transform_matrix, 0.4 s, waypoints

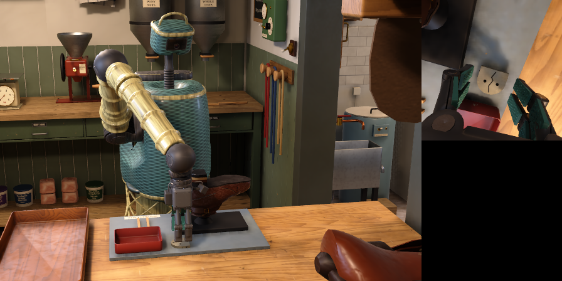R 875 -90 915, 0 0 -100, 100 -4 0, 72. Camera 2426 -344 1629, -94 21 -26, 22 98 0
matrix: 0.043 0.999 0.002 0.875 0.999 -0.043 -0.004 -0.090 -0.004 0.002 -1.000 0.915; gripper: 0.072

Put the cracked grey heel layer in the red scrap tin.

matrix: 0.043 0.999 0.002 0.875 0.999 -0.043 -0.004 -0.090 -0.004 0.002 -1.000 0.891; gripper: 0.066
